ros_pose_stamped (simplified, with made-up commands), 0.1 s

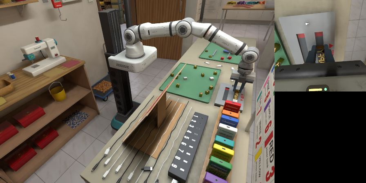R 810 -30 46, 0 -1 -100, 100 1 0, 21. Base. Camera 737 -964 642, -47 65 -59, 84 53 -9
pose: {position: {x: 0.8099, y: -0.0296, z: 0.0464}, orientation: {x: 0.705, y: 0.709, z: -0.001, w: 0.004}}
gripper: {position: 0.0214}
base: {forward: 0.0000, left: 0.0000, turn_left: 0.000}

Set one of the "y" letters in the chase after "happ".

pose: {position: {x: 0.8092, y: -0.0316, z: 0.0390}, orientation: {x: 0.705, y: 0.709, z: -0.001, w: 0.004}}
gripper: {position: 0.0155}
base: {forward: 0.0001, left: 0.0000, turn_left: 0.000}
